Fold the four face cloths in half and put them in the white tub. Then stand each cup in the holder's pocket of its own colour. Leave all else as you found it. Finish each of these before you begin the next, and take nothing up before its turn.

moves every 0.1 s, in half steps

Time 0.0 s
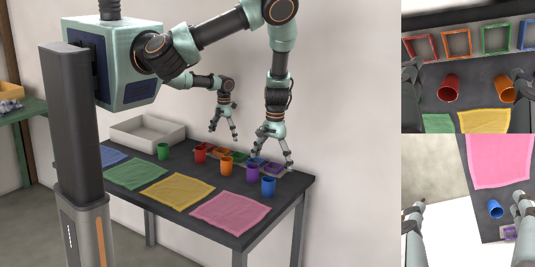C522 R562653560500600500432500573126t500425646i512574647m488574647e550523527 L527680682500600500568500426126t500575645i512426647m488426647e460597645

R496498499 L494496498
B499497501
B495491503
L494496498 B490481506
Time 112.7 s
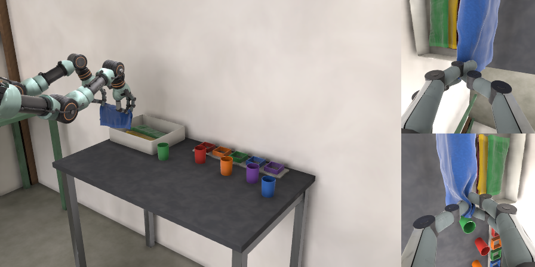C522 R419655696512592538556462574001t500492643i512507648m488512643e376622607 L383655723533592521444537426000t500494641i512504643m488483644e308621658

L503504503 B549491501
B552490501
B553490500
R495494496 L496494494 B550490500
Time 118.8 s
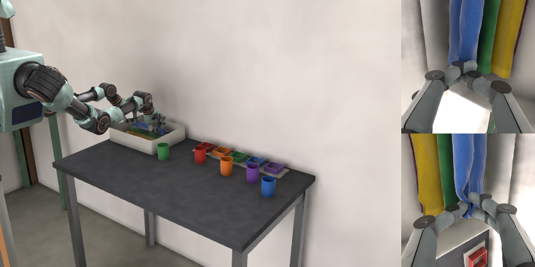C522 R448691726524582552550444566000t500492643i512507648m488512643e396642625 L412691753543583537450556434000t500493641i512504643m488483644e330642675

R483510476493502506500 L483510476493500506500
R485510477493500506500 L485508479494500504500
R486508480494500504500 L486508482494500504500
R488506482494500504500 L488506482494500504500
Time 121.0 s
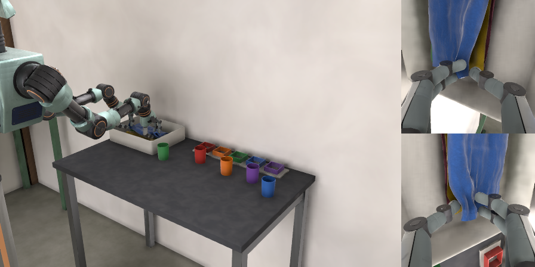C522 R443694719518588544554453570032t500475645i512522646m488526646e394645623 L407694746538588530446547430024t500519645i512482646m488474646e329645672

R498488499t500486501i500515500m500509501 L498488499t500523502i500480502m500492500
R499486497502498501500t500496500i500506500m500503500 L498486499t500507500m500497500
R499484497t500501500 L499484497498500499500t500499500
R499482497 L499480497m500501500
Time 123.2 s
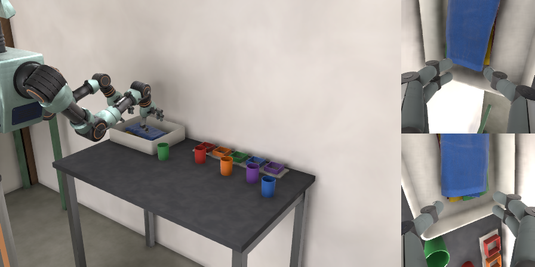C522 R443679714514587547563456564075t500454645i512545646m488545647e394647621 L405680746540587528447547430046t500532645i512469646m488469647e328645672

R505476459504522517500 L472478494
R505478453504524517500 L467478492502498501500
R506478451505526519500 L459478489504500501500
R507482449505530521500 L454478486503500503500
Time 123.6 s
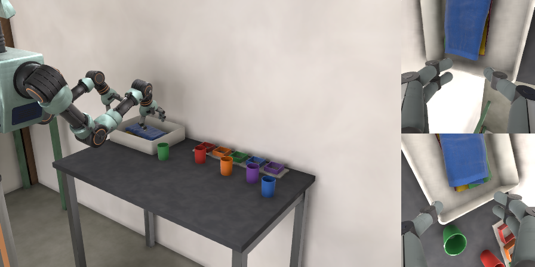C522 R445675704511587548579463549076t500453645i512546646m488546647e395651616 L397676745539587530447548430046t500532645i512469646m488469647e326649669

R509484450505530519500 L450480485501498503500
R511488450505528519500 L448482484501498503500
R512490453505528521500 L447486482504498501500
R513494456505528519500 L443488480
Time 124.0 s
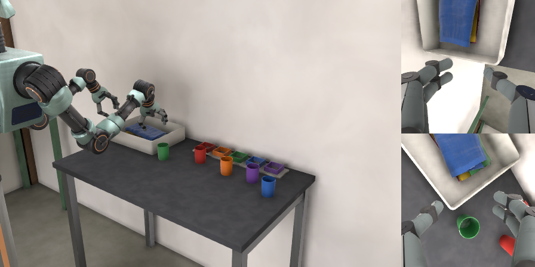C522 R447673694509587549592474529076t500453645i512546646m488546647e398655608 L386672741538587532447549431046t500532645i512469646m488469647e321654666

R513500456504524517500 L438490478501498503500
R512502458505520515500 L435490475501498503500
R514506458505518515500 L428492470
R514510458503520514500 L419494465502500501500
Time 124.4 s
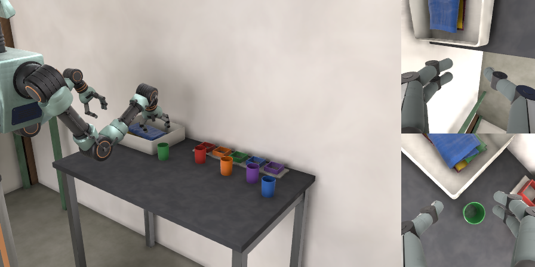C522 R451674685507586550598484514076t500453645i512546646m488546647e403658599 L372671736537587534448549430046t500532645i512469646m488469647e312660661

R513512460504520512500 L416492461504498501500
R515516461504518512500 L413494460
R514520463504516512500 L411496459501498503500
R513520466504516512500 L417496459
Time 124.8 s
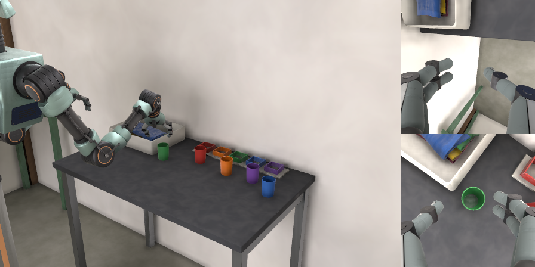C522 R454678677505585552600493500076t500453645i512546646m488546647e407660590 L353670727535586536448550431046t500532645i512469646m488469647e297666656

R511518472503514510500 L426496463501500503500
R510516478501512509500 L435498469
R508514484502510507500 L447500475
R505510487502508505500 L460500482
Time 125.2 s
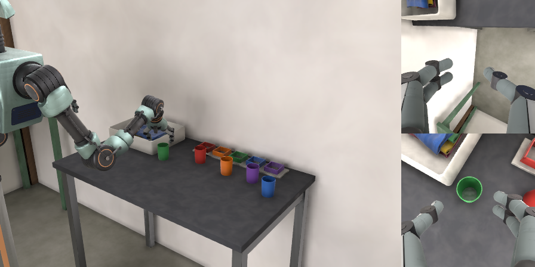C522 R456682673505585553600500492076t500453645i512546646m488546647e409661583 L341670721535586536447550431046t500532645i512469646m488469647e278668655

R503504493 L479498492500498500500
R501500496500500500500 L494498498
hold
hold
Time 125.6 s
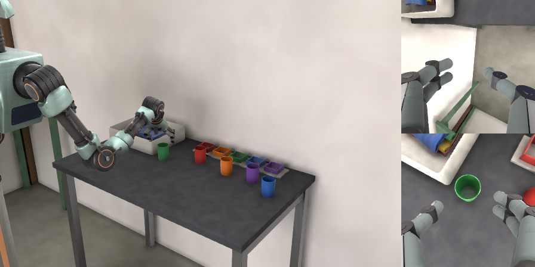C522 R456682673505585553600500491076t500453645i512546646m488546647e410661582 L339670721534586537448550431046t500532645i512469646m488469647e274667655

hold
hold
R496496500
L499498497
hold
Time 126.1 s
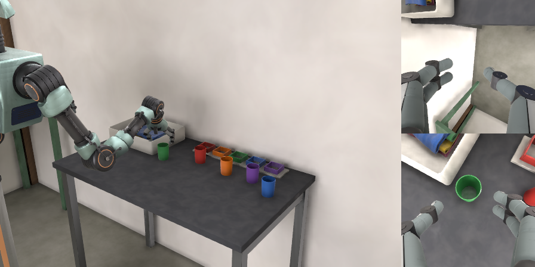C522 R456682673505585553600500491076t500453645i512546646m488546647e409661582 L339670721534586537448550431046t500532645i512469646m488469647e274667655

hold
R499508504
R499520513
R500530517
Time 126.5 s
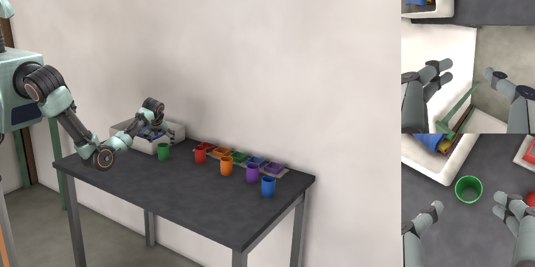C522 R456685675504585553600500491076t500453645i512546646m488546647e409661583 L339670721534586537448550431046t500532645i512469646m488469647e274667655

R501534520
R500536522
R500534522
R502530518
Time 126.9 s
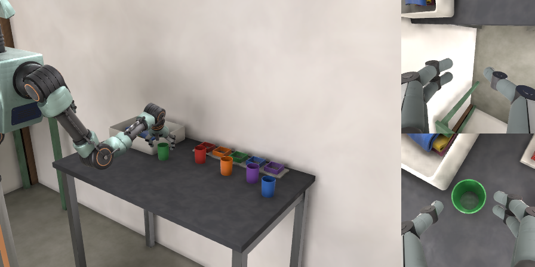C522 R456693679504585553600500491076t500453645i512546646m488546647e406661587 L339670721534586537448550431046t500532645i512469646m488469647e274667655

R501526515
R502520511
R501514509
R499506504
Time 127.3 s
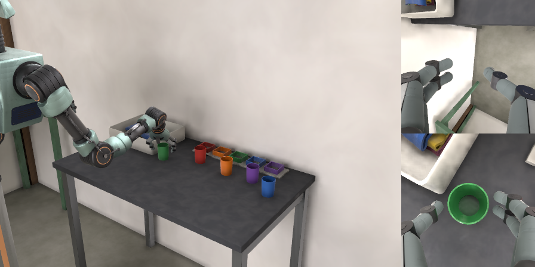C522 R457697682504585553600500491076t500453645i512546646m488546647e406661589 L339670721534586537448550431046t500532645i512469646m488469647e274667655

hold
hold
Rt500504500i500496500m500496500
Rt500505500i500495500m500495500
Rt500505500i500495500m500495500
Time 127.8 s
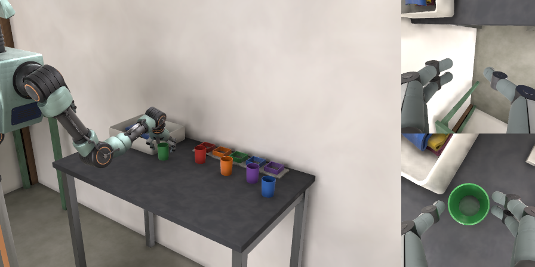C522 R457697682505585553600500491069t500457645i512542646m488542646e405661590 L339670721534586537448550431046t500532645i512469646m488469647e274667655

Rt500505500i500495500m500495500
Rt500505500i500495500m500495500
Rt500505500i500495500m500495500
Rt500505500i500495500m500495500
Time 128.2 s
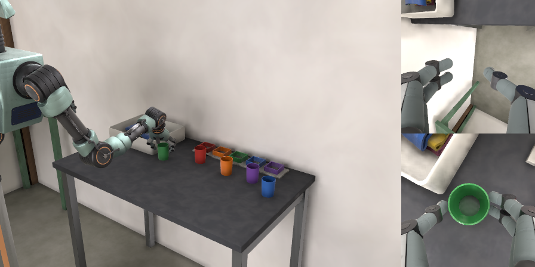C522 R457697682505585553600500491057t500462645i512537647m488537647e405661590 L339670721534586537448550431046t500532645i512469646m488469647e274667655

Rt500505500i500495500m500495500
Rt500505500i500495500m500495500
Rt500505500i500495500m500495500
Rt500505500i500495500m500495500
Rt500499500i500501500m500495500
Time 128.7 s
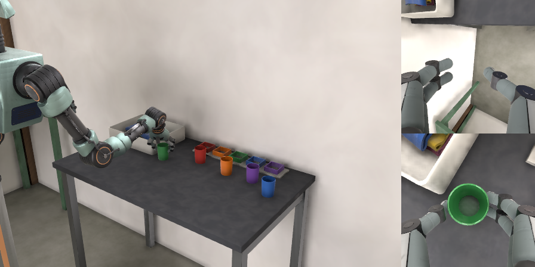C522 R457697682505585553600500491047t500467646i512532647m488531647e405661590 L339670721534586537448550431046t500532645i512469646m488469647e274667655

Rt500503500i500498500m500499500
Rt500507498i500496499m500497499
Rt500511498i500493499m500495499
Rm500493499
Ri500492499
Rm500492498
hold
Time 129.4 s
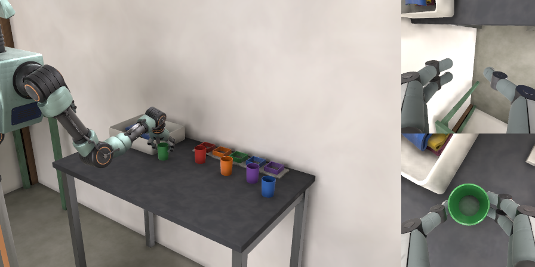C522 R457697682505585553600500491045t500469645i512532647m488531647e405661590 L339670721534586537448550431046t500532645i512469646m488469647e274667655

Rt500509498
hold
R498496499
R498486499
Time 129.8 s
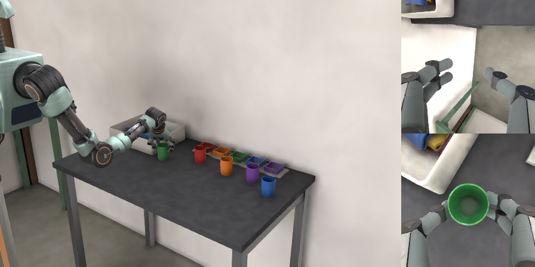C522 R457697682505585553600500491045t500469646i512532647m488530646e405661590 L339670721534586537448550431046t500532645i512469646m488469647e274667655

R499474497
R501464498
R500456500
R500446500500502500500
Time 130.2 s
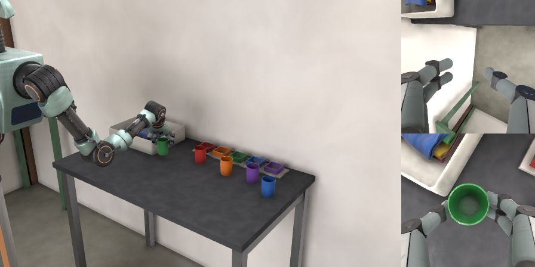C522 R457689682505585553600500491045t500469646i512532647m488530646e406660590 L339670721534586537448550431046t500532645i512469646m488469647e274667655

R501444498500506500500
R513442499500514500500
R527440502500520500500
R537450504500524500500
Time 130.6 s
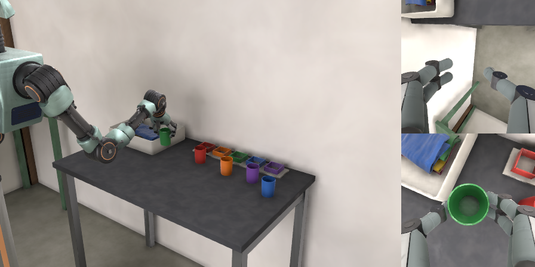C522 R461677683511585552598500480045t500469646i512532647m488530646e409658593 L339670721534586537448550431046t500532645i512469646m488469647e274667655

R542468503500526500500
R544482502500530500500
R544488502500532500500
R544494502500530500500
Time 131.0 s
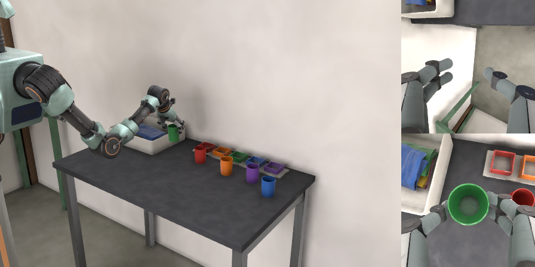C522 R471674684521585548591501459045t500469646i512532647m488530646e413655597 L339670721534586537448550431046t500532645i512469646m488469647e274667655

R546494503501528498500
R544496502501526498500
R538496502501524498500
R530498501500518500500
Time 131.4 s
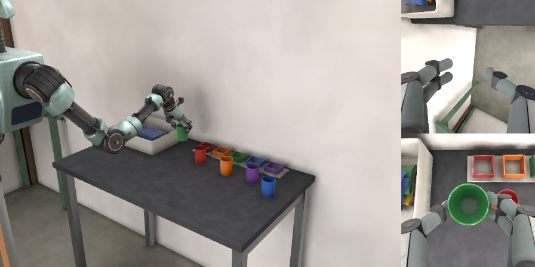C522 R480674684530585544582500443045t500469646i512532647m488530646e415652600 L339670721534586537448550431046t500532645i512469646m488469647e274667655

R522496500500512500500
R513496499500508500500
hold
hold
hold
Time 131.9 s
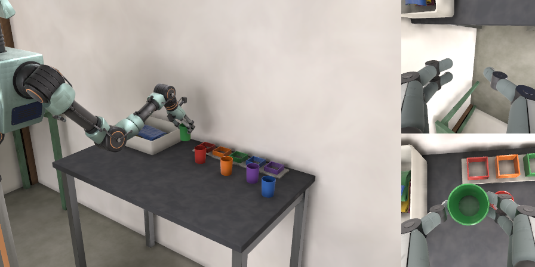C522 R483674684532585542580500439045t500469646i512532647m488530646e416650601 L339670721534586537448550431046t500532645i512469646m488469647e274667655

B500496500
B500485500
B500470500
B501455500
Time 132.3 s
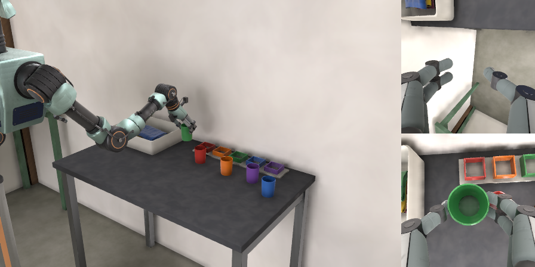C522 R486673682532585542580500439045t500469646i512531647m488530646e421650598 L343670718535586536448550431046t500532645i512469646m488469647e279667651

B501446499
B501441499
R501500496 B500445499
B500452500
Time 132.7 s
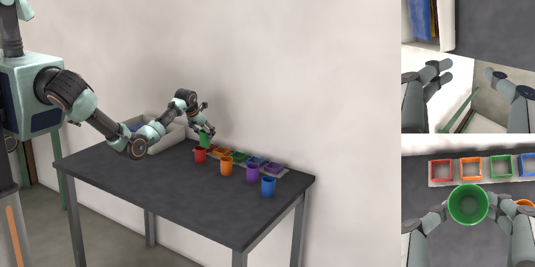C522 R508674666532585542579501439045t500469646i512532647m488530646e440650583 L365669703534586537448550431046t500532645i512469646m488469647e298667637

B500465500
B500480500
B503493500
B513494500
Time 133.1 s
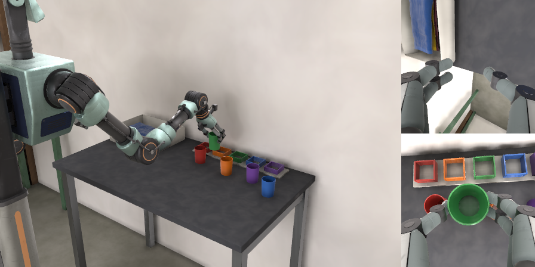C522 R516674660532585542580501439045t500469646i512532647m488530646e449650578 L373669696534586537448550431046t500532645i512469646m488469647e306667632

B528488500
B541480500
B547476499
B547475499
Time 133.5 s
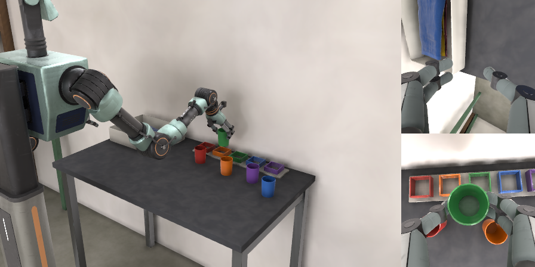C522 R529674668532585542579500439045t500469646i512531647m488530646e463650585 L386670705535586537448550431046t500532645i512469646m488469647e321667639

B541478500
B528485500
B512494500
hold
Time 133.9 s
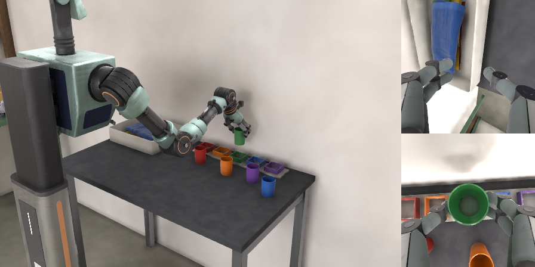C522 R544675674531585542579501439045t500469646i512531647m488530646e477651591 L401670711534587536447550431046t500532645i512469646m488469647e334667645

hold
hold
Rm500494499
hold
